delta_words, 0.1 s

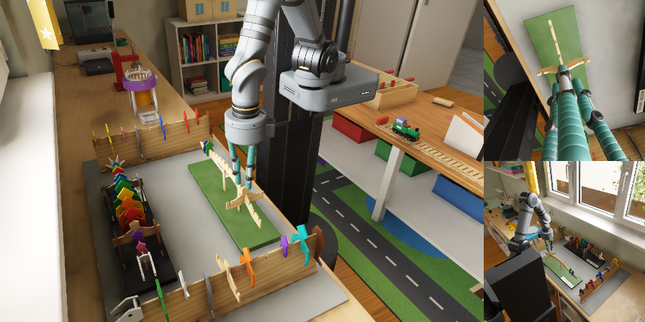R 8 536 704, 0 100 0, -59 0 -81, 24. Base. Camera 710, 0 56 83, 100 0 0

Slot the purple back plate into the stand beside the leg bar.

R right 11 up 30 near 27 cw 11
